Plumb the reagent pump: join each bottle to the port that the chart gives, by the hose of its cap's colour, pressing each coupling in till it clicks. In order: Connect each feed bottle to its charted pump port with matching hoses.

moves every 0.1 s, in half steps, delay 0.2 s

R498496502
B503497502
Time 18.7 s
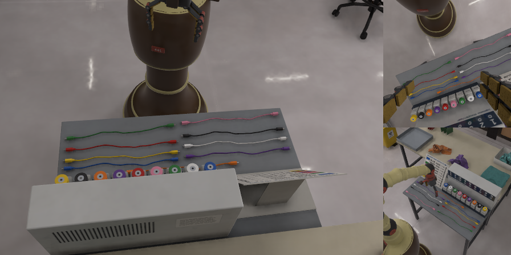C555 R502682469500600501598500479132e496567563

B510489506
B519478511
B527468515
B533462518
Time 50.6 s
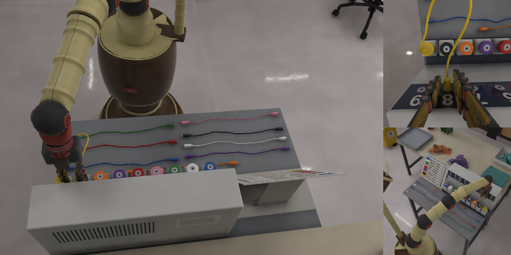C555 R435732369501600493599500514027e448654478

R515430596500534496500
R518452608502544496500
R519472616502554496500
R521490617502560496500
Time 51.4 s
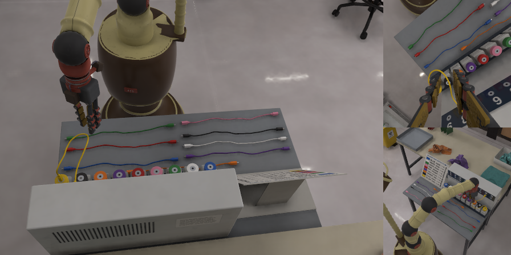C555 R445722413500600492581495441027e454626518

R553592511505566494500
R550598479503564494500
R546600460503558494500
R542598456501552494500
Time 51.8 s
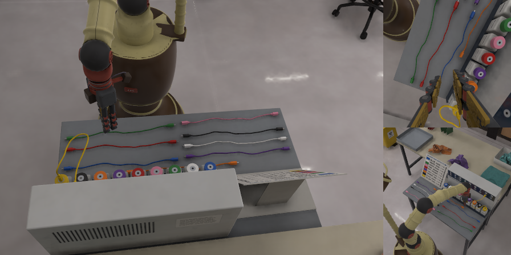C555 R456743414500600495543496410027e458630516

R536598457498544496500
R532598463498534498500
R523586472498518498500
R514570483
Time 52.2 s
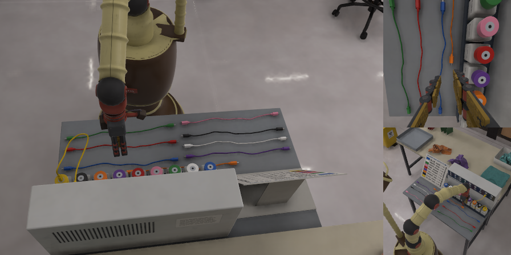C555 R464765405500600496515496401027e461640500

R505536494
R500508500496500500500
Re500518500
R498496502
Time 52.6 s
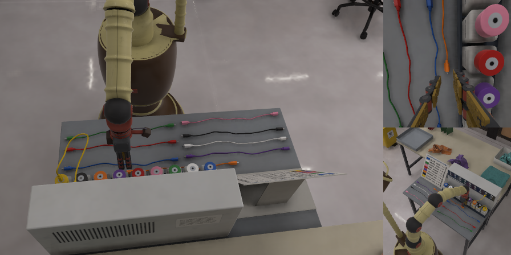C555 R465772403500600495514495401027e461645496

hold
R500502500
R514524503
R528548505502500500500
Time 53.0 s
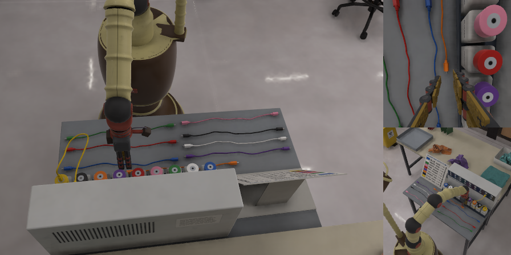C555 R465773403500600495514495401027e462646496

R528562505
R520558502
R510544501
R504528500
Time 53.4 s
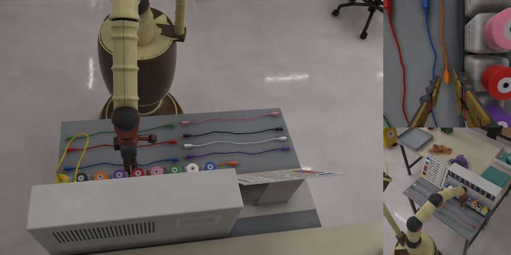C555 R471786403500600496514496401027e464652491

R500514502
hold
hold
R500496502500500500473
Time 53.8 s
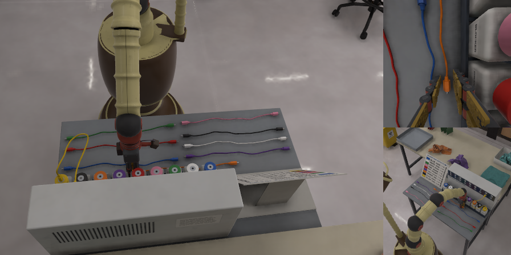C555 R471789403500600496514496401027e465654489

R500496502
hold
hold
hold
hold
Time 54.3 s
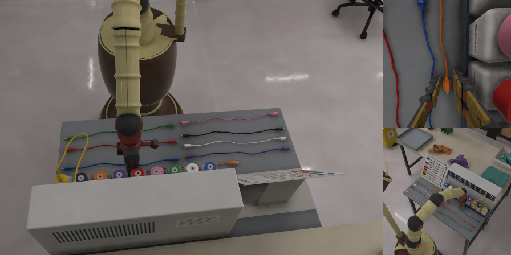C555 R471789403500600496514496401025e465654489

R498496502
hold
hold
hold
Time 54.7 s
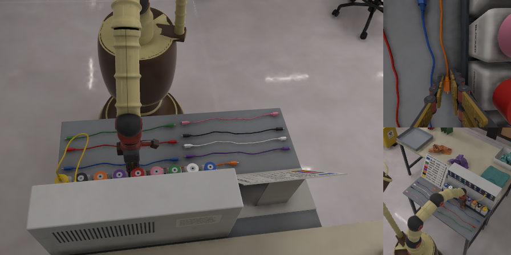C555 R471789403500600496514496401014e465654489

hold
hold
R492470517
R485442533498502496500
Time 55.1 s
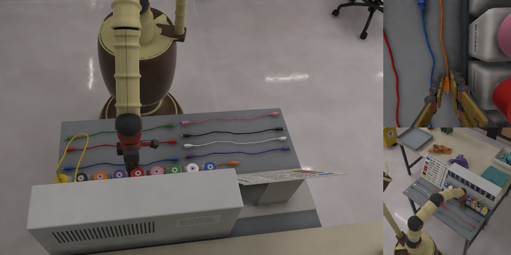C555 R471789403500600496514496401014e465654489

R474424546488514481500
R465426553481524464500
R461436549476530456500
R460448540476532454500
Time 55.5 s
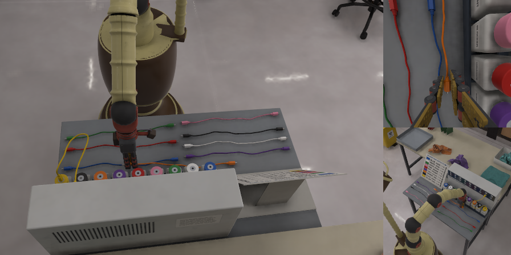C555 R468778410509599489507489401014e459642504

R461458532475532451500
R461460528475532451500
R459462526475532451500
R460464524472534453500
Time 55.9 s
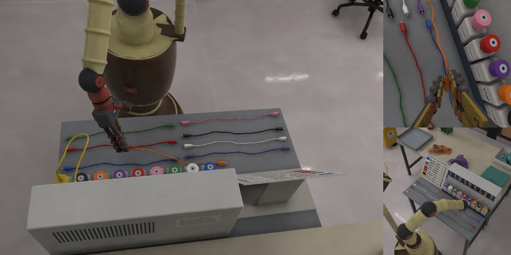C555 R459766419539584463473472408014e450639523

R458466520472534453500
R454466514472532453500
R452466501472532453500
R453468489473532451500
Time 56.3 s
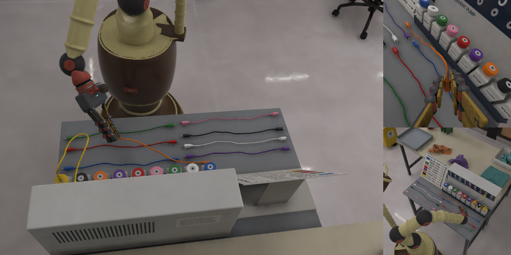C555 R451759423550562440445470422014e446644534

R461470470471532451500e468538473
R469474451471534451500e467538449
R484482432473534451500e474544431
R498488419472532455500e486552418
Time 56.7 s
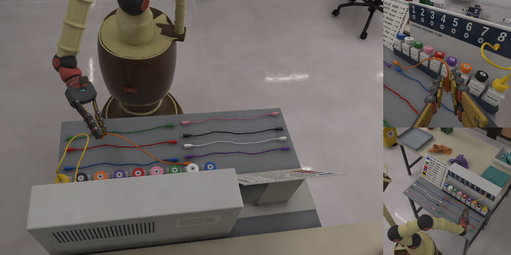C555 R442753419549529418420480444014e440652530

R513492403479526466500e500550416
R526496394488516479500
R531498405
R529498426498502498500
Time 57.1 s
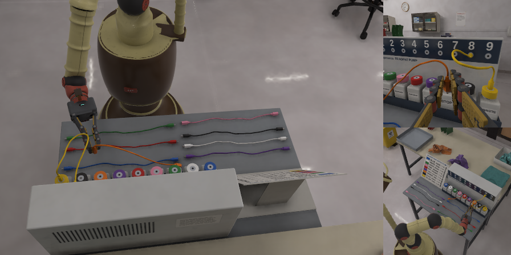C555 R442751396535502406406498465014e439661513

R518498462
R509498489
hold
R502496502
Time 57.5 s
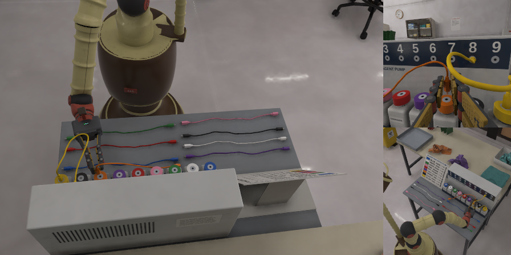C555 R446752386534501406406498466014e441664507

hold
hold
R502498500
hold
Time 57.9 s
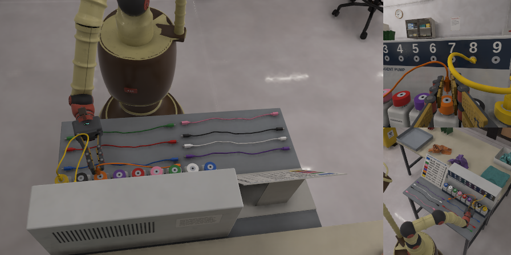C555 R446752386534501406406498466014e441664507

hold
hold
R500508504500500498500
R500516504
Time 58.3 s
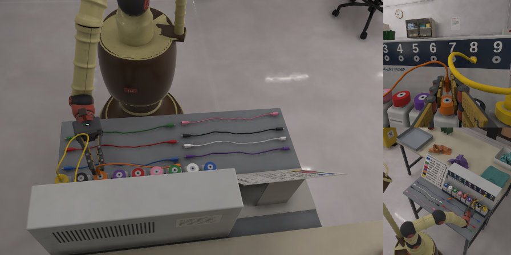C555 R446752386535501406406498465014e441664507

R500516504
R500508502
R500504502
R500504502502500500500
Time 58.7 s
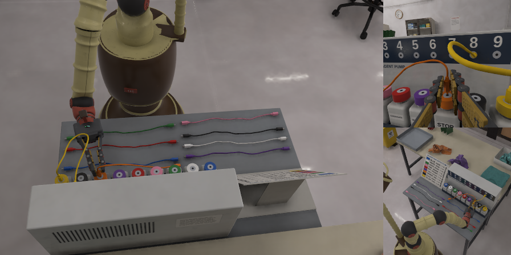C555 R446755386534501406406499466014e440667506

R500508504
R502508502
R502508502
hold
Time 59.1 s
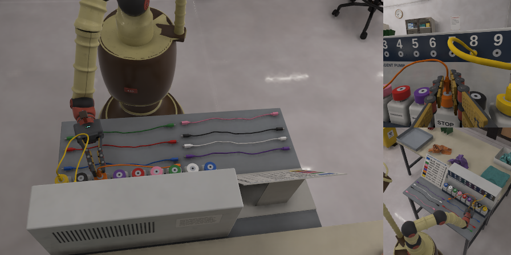C555 R446756386534501406406499466014e440667505

hold
R502510504
R502514504
R502516504
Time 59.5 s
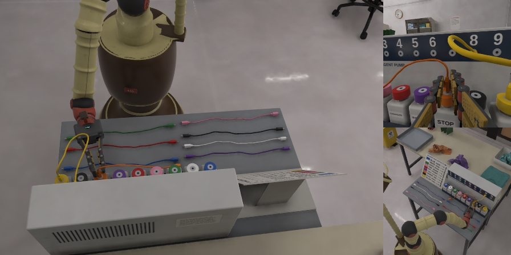C555 R446757386534500406406499466014e440668505

R502518504
R502522504
R501524506
hold
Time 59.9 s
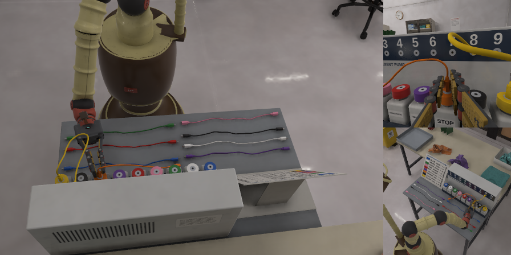C555 R446758386534500406406499466014e440669504

hold
R502508504
R500500502504500500513
R500498502
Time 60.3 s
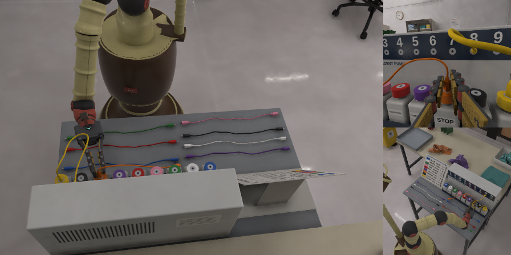C555 R446758386534500406406499466014e440669504

hold
hold
hold
hold
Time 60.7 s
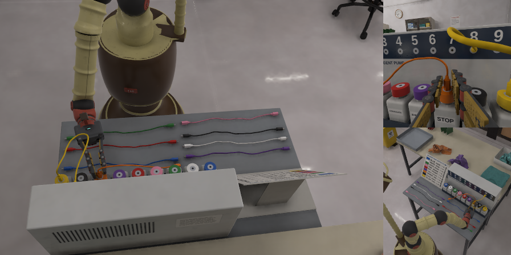C555 R446759386534501406406499466027e440669504

R499496508500500500497
R491494531
R482490561
R479482590500498502500
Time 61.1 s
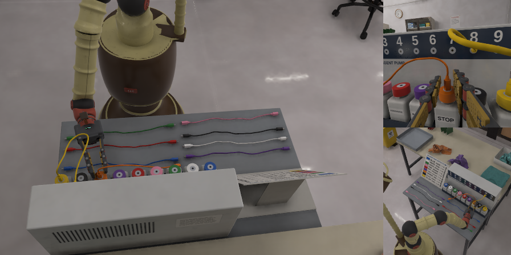C555 R446758389534501406406499465027e440668506

R488480609497492508500
R507474611490472521500
R526472603483452535500
R542472584478440542500e467486513
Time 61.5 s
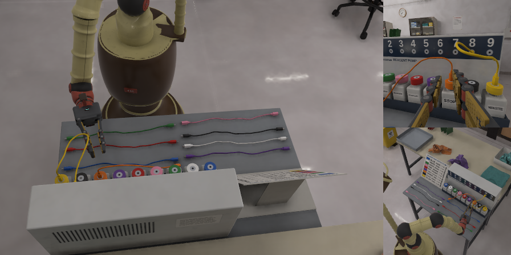C555 R445753413546502411412487454024e437661517

R552474565474436544500e476488498
R558474548472436542500
R558480540470436539500
R557480532466436539500
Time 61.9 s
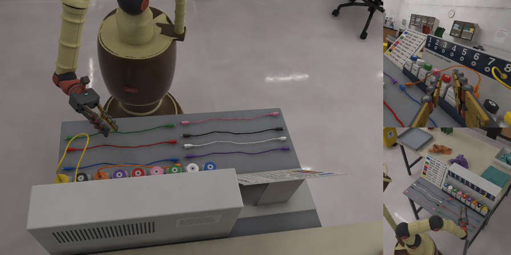C555 R454749425575506435443457430024e433657520

R554486525464436537500
R554492519465436535500
R553494515465436533500
R551498513463434531500
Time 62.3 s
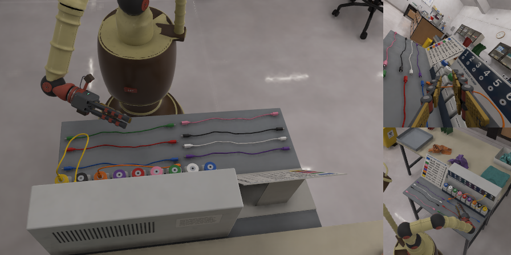C555 R468746430595520477498427431024e434658514

R547500511463434531500
R546502506461436528500
R546502504461436526500
R544506502463436525500
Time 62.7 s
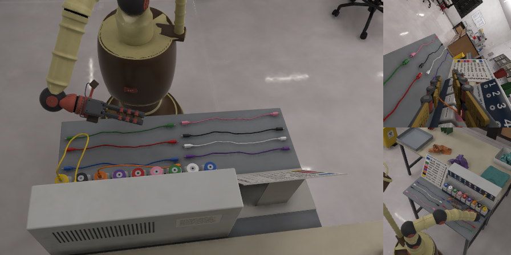C555 R477747432592537510538417459024e440659505

R540506500463436525500
R538508498463436525500
R538508498462436522500
R537510495464434523500
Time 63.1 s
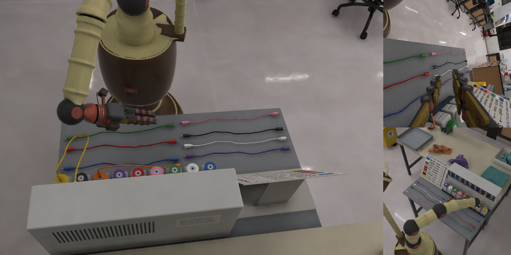C555 R487749431568562540562423513024e450659498

R535510495464434523500
R535510491464434523500
R535510491466434523500
R535512489466434523500
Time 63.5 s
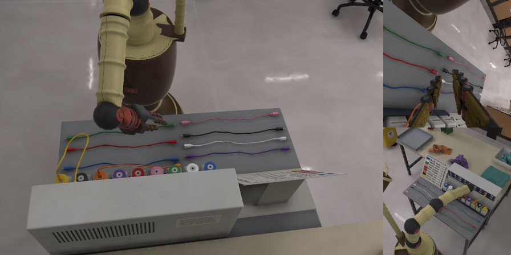C555 R494752430538580547557440557024e462658496

R535512489466434523500
R535512487468434523500
R537514488467434525500
R538516486467434527500
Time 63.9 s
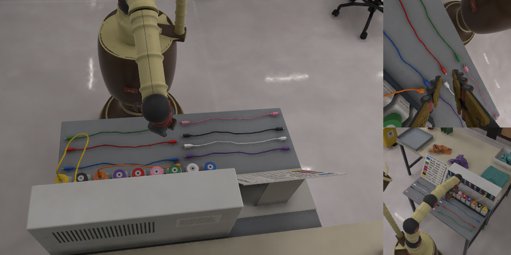C555 R503756426497595532522469593024e475657500

R540516486467434527500
R542520484467434527500
R544524480469436527500
R550532477471440525500
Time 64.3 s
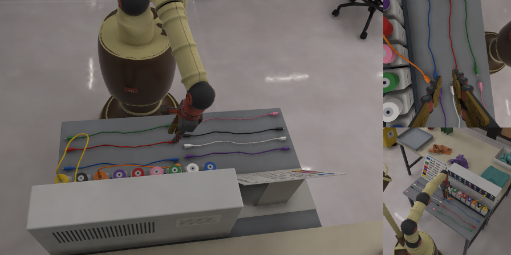C555 R512761422468595500477492597024e486656508

R553542475474448524500
R537554475483468514500
R518556478
R503538488
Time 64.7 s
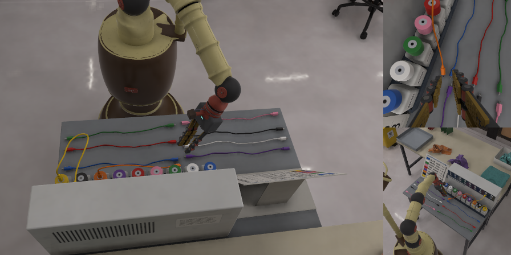C555 R521769417459588476449499586024e495661511

hold
hold
hold
hold
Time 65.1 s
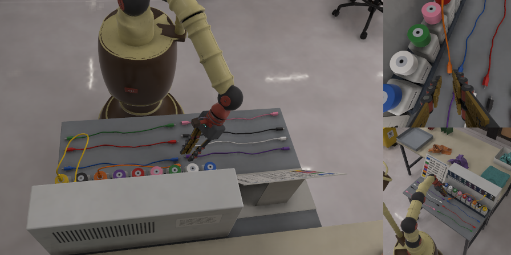C555 R522774415459588475448500586024e496664509

hold
R496498500
hold
R496496502
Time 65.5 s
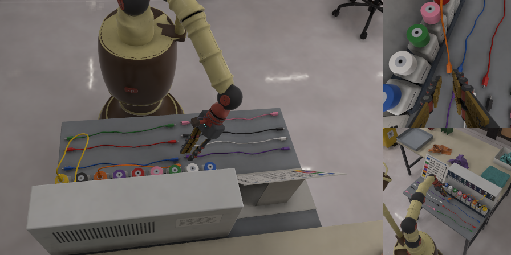C555 R521774415459588475448500586024e496664509

hold
hold
hold
R471512489498502504503
R446530477497504510500
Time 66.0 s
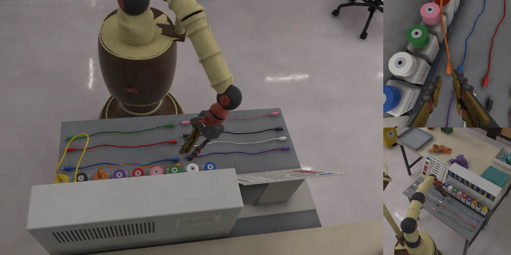C555 R521774415459588475448500586024e496664509

R440542474497504508500
R452540475497504506500
R463532484
R477524492
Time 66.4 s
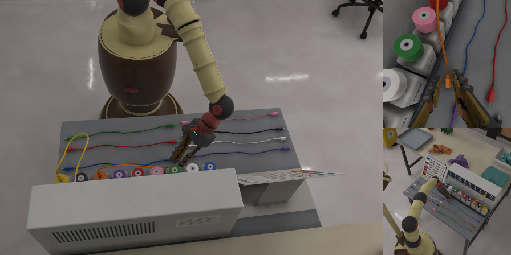C555 R510783410454585476451499587025e495669504

R492512499
R505502507
R511496509
R509498509
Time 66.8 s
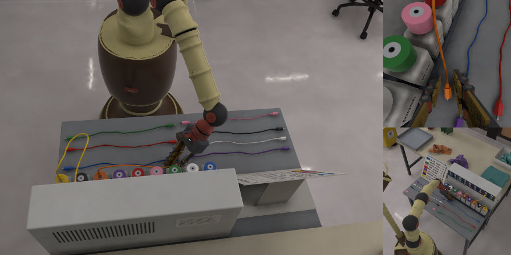C555 R509787409453585475451499587027e495671502

R507498507
R506498505
Re497536514
Re495536514
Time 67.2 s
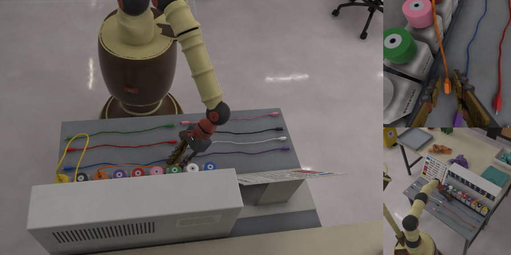C555 R510787410453585475451499587027e496671503

Re495530512
Re497528510
Re497528510
Re497528510
R500494504
Re495526510
Re495528510
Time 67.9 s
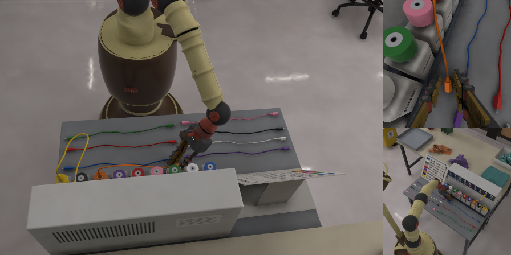C555 R510787410453585475451499587027e495672503

hold
hold
hold
hold
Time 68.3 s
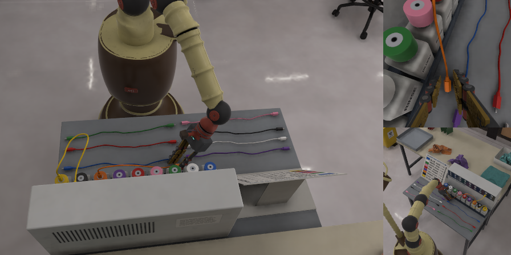C555 R511787410453585475451499587027e495674505

R498496504498500500473
hold
hold
hold
hold
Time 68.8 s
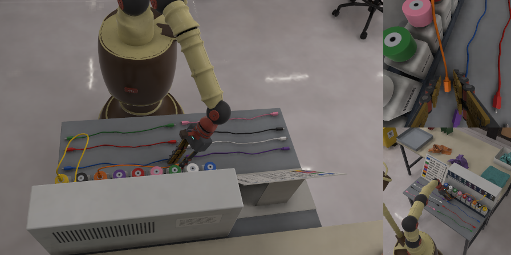C555 R510787410453585475451499587027e494674505

hold
hold
hold
hold
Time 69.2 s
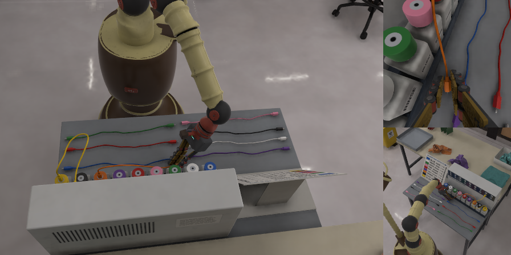C555 R510787410453585475451499587015e494674505

hold
hold
hold
R501466510
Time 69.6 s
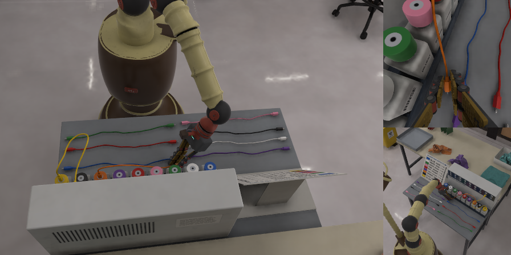C555 R510787410453585475451499587014e494674505

R498436524e490472523
R475420548500504498500e471458547
R445428569500512496500
R420448577499522494500
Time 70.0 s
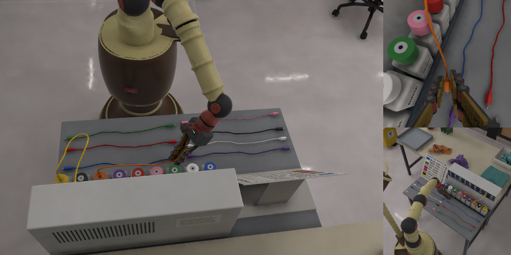C555 R507775417454585475453501588014e491667512

R406468579497532492500
R400476577497538490500
R401468573495544487500
R404448563495548485500
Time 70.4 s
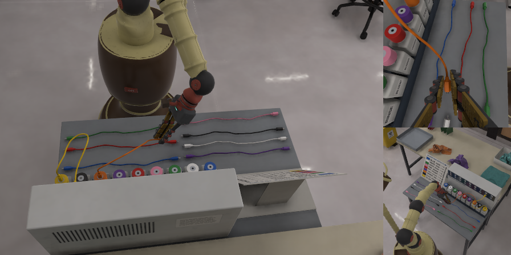C555 R491768432456587480470506595014e478657527

R413426552495550485500
R429402531494554483500
R445388511494556483500
R459380492494558483500
